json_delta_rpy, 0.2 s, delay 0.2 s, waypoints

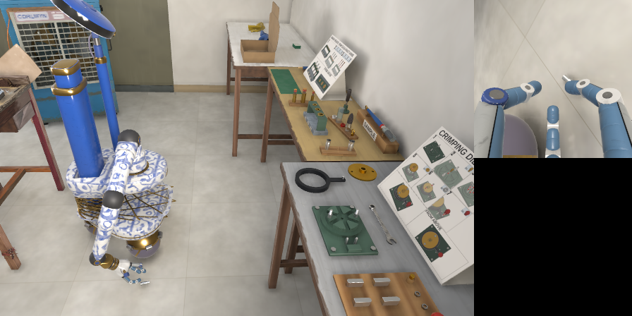R 114 -371 77, 69 13 -71, -69 -14 -71, 38, tips 0 -27 146, 23 14 146, -23 14 146. Base. Camera 520 -1442 1572, 6 82 -57, 100 -4 4

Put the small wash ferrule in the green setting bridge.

{"arm": {"position": {"x": -0.5, "y": -17.9, "z": -37.7}, "grip": 0.19, "thumb": {"thumb_x": 0.0, "thumb_y": 3.8, "thumb_z": -1.0}, "index": {"index_x": -4.2, "index_y": -3.2, "index_z": -0.8}, "middle": {"middle_x": 3.9, "middle_y": -2.2, "middle_z": -1.5}}, "base": {"forward": 0.2, "left": 0.2, "turn_left": 0.0}}
